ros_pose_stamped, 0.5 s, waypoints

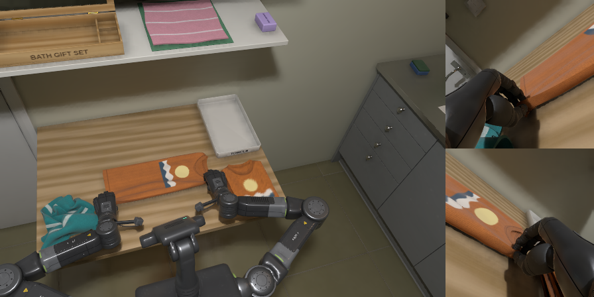R 581 -204 25, 50 0 -87, 87 0 50, 0, tips 15 46 121, 21 59 125, 4 57 124, -13 56 122, -27 58 109. L 580 181 25, 51 0 -86, -86 0 -51, 0, tips 16 -43 122, 21 -58 125, 4 -55 124, -13 -56 121, -28 -58 109. Base. Camera -181 93 1244, 58 -26 -77, -30 -95 9
right_pose: {position: {x: 0.5809, y: -0.2035, z: 0.0255}, orientation: {x: 0.682, y: 0.683, z: 0.184, w: 0.183}}
right_gripper: {position: 0.0000}
right_thumb: {thumb_x: 0.0154, thumb_y: 0.0457, thumb_z: 0.1210}
right_index: {index_x: 0.0214, index_y: 0.0587, index_z: 0.1252}
right_middle: {middle_x: 0.0037, middle_y: 0.0570, middle_z: 0.1241}
right_ring: {ring_x: -0.0126, ring_y: 0.0564, ring_z: 0.1215}
right_little: {little_x: -0.0273, little_y: 0.0582, little_z: 0.1094}
left_pose: {position: {x: 0.5799, y: 0.1811, z: 0.0252}, orientation: {x: -0.683, y: 0.682, z: -0.186, w: 0.185}}
left_gripper: {position: 0.0000}
left_thumb: {thumb_x: 0.0162, thumb_y: -0.0430, thumb_z: 0.1222}
left_index: {index_x: 0.0208, index_y: -0.0581, index_z: 0.1253}
left_middle: {middle_x: 0.0043, middle_y: -0.0554, middle_z: 0.1241}
left_ring: {ring_x: -0.0129, ring_y: -0.0557, ring_z: 0.1215}
left_little: {little_x: -0.0281, little_y: -0.0576, little_z: 0.1094}
base: {forward: 0.0000, left: 0.0000, turn_left: 0.000}

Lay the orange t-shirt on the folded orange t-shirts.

right_pose: {position: {x: 0.5812, y: -0.2036, z: 0.0263}, orientation: {x: 0.682, y: 0.684, z: 0.183, w: 0.183}}
right_gripper: {position: 0.0207}
right_thumb: {thumb_x: 0.0149, thumb_y: 0.0281, thumb_z: 0.1246}
right_index: {index_x: 0.0207, index_y: 0.0654, index_z: 0.1252}
right_middle: {middle_x: 0.0037, middle_y: 0.0655, middle_z: 0.1254}
right_ring: {ring_x: -0.0124, ring_y: 0.0662, ring_z: 0.1216}
right_little: {little_x: -0.0273, little_y: 0.0682, little_z: 0.1095}
left_pose: {position: {x: 0.5803, y: 0.1818, z: 0.0253}, orientation: {x: -0.684, y: 0.683, z: -0.183, w: 0.180}}
left_gripper: {position: 0.0222}
left_thumb: {thumb_x: 0.0152, thumb_y: -0.0271, thumb_z: 0.1241}
left_index: {index_x: 0.0209, index_y: -0.0666, index_z: 0.1252}
left_middle: {middle_x: 0.0043, middle_y: -0.0653, middle_z: 0.1253}
left_ring: {ring_x: -0.0124, ring_y: -0.0667, ring_z: 0.1215}
left_little: {little_x: -0.0276, little_y: -0.0678, little_z: 0.1094}
base: {forward: 0.0002, left: 0.0001, turn_left: 0.000}
